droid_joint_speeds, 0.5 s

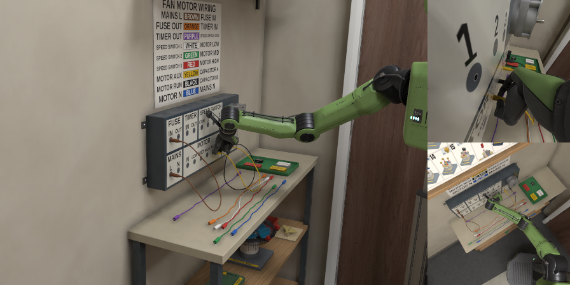R joints 29 48 65 -100 128, 453 -674 151, 33 -32 -89, -81 -58 -9, 0, tips 14 36 105, 18 56 109, 7 45 63, -10 43 56. Torso joints 786. Base. Camera 1206 844 647, -43 -87 -25, -90 43 2

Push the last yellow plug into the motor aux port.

[-0.06, 0.01, 0.10, -0.07, 0.03, 1.00, -0.013, -0.038, 0.021, -0.010, 0.039, 0.032, 0.000, 0.000, 0.000, 0.000, 0.000, 0.000, 0.000, 0.000, 0.000, 0.000]
